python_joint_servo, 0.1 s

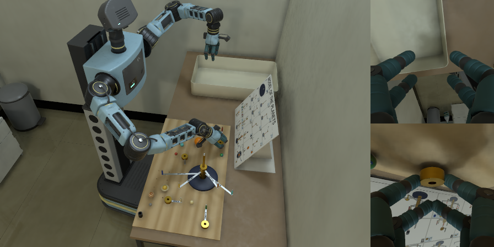R joints 64 31 -88 90 54 -39 -69, 568 -1 38, 46 49 -74, -73 68 0, 25, tips 19 -20 130, 19 21 131, -19 6 125, -19 -5 125. L joints 144 82 -126 115 104 -103 122, 387 372 271, 0 0 -100, 0 -100 0, 43, tips 19 30 131, 19 -29 131, -19 -29 131, -19 29 131. Torso joints 669. Base. Camera 738 -1008 1175, -24 66 -71, 94 34 0
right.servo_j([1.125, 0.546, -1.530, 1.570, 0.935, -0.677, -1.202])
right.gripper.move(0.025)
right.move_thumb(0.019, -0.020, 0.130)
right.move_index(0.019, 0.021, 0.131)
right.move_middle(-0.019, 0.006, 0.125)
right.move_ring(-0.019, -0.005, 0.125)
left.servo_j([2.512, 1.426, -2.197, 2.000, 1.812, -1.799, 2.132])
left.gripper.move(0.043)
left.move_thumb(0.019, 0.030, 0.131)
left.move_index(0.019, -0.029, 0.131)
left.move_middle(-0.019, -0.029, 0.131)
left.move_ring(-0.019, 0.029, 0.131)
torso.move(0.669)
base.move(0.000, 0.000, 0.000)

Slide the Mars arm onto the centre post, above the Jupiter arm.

right.servo_j([1.164, 0.631, -1.492, 1.687, 0.937, -0.747, -1.142])
right.gripper.move(0.010)
right.move_thumb(0.019, 0.002, 0.121)
right.move_index(0.019, -0.013, 0.114)
right.move_middle(-0.019, -0.011, 0.116)
right.move_ring(-0.019, 0.012, 0.116)
left.servo_j([2.513, 1.427, -2.197, 2.002, 1.812, -1.800, 2.133])
left.move_index(0.019, -0.029, 0.132)
left.move_middle(-0.019, -0.029, 0.132)
left.move_ring(-0.019, 0.029, 0.132)
